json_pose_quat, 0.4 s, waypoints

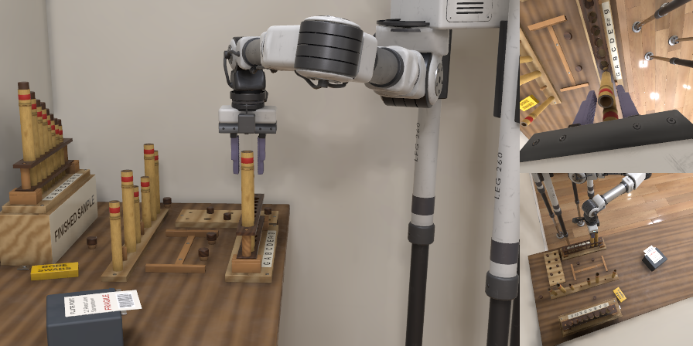R 524 -118 956, 0 -1 -100, -94 33 0, 37. Base. Camera 898 1299 1308, -26 -93 -24, -96 27 -1
{"arm": {"position": [0.524, -0.118, 0.956], "rotation": [0.002, 0.578, -0.816, 0.004], "gripper": 0.037}, "base": [0.000, 0.000, 0.000]}

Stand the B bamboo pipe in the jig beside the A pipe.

{"arm": {"position": [0.524, -0.119, 0.986], "rotation": [0.002, 0.578, -0.816, 0.003]}}
